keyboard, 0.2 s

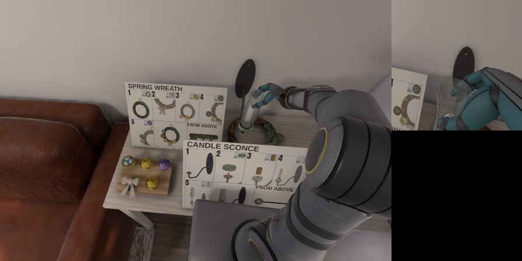R 208 472 462, -60 79 16, 24 -2 97, 37, tips 13 13 104, 18 62 105, 3 64 105. Base. Camera 776, 0 82 58, 100 0 0

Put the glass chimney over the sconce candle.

> a1 f2 x14
